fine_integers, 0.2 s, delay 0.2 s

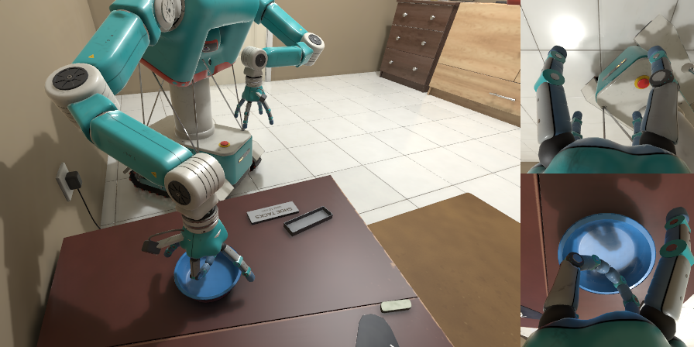R 458 -619 39, 0 1 -100, -10 100 1, 0, tips 0 -6 111, 89 0 114, 0 6 111, -90 0 113. L 289 -17 92, 0 0 -100, 0 -100 0, 126, tips 0 73 123, 73 0 123, 0 -73 123, -73 0 123. Camera 672 -888 496, -31 76 -57, 92 39 2
45815,-61932,3877,1548,-31364,-94,0,0,-575,11077,8896,0,11385,0,603,11083,-8952,0,11313,28913,-1749,9224,31405,6,-1,12610,0,7273,12311,7281,0,12307,0,-7280,12308,-7280,0,12308

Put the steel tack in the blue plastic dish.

45843,-61919,2442,1556,-31369,-81,35,0,-776,11080,8884,0,11393,0,755,11089,-8960,0,11304,28908,-1744,9234,31404,7,2,12610,0,7274,12311,7281,0,12307,0,-7280,12308,-7280,0,12308
